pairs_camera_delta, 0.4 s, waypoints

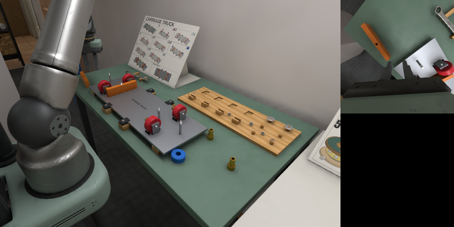R -360 -214 959, -1 84 55, 100 -3 7, 29. Base. Camera 423, 1 -84 -55

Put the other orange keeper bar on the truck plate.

position x=-62 y=-11 z=+44 rotation rx=+0.3 ry=-19.2 rz=-13.0
